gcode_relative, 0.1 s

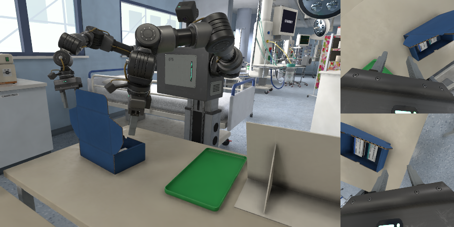R 629 -239 211, 1 23 -97, 59 -78 -18, 52. L 654 216 217, 0 -26 -97, -62 -76 20, 53. Base. Camera 1108 770 459, -73 -63 -27, -65 76 2

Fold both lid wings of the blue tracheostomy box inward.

T1 G91 G1 X6.8 Y-0.2 Z1.5 A-0.1 B0.2 C0.9 S52.3
